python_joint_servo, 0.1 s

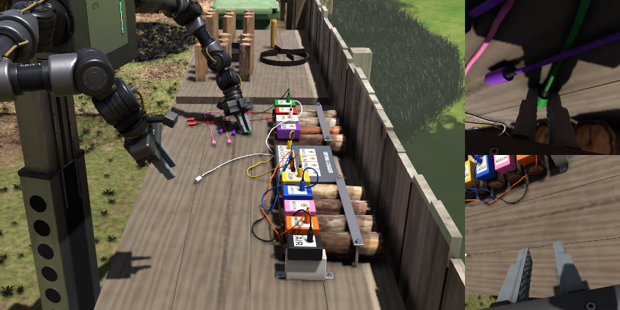R joints 70 78 -69 115 -62 5 -69, 477 -401 1145, 33 41 -85, 33 -89 -30, 27. L joints 19 76 -73 86 -7 11 56, 391 524 868, 47 -36 -81, 60 80 0, 13. Torso joints 917. Base. Camera 951 -1453 1701, -27 87 -42, 96 30 0
right.servo_j([1.228, 1.367, -1.209, 2.012, -1.082, 0.092, -1.205])
right.gripper.move(0.027)
left.servo_j([0.339, 1.327, -1.276, 1.506, -0.120, 0.189, 0.975])
left.gripper.move(0.013)
torso.move(0.917)
base.move(0.000, 0.000, 0.000)

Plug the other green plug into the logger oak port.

right.servo_j([1.227, 1.368, -1.209, 2.011, -1.081, 0.093, -1.207])
left.servo_j([0.358, 1.346, -1.263, 1.585, -0.149, 0.130, 0.992])
left.gripper.move(0.000)
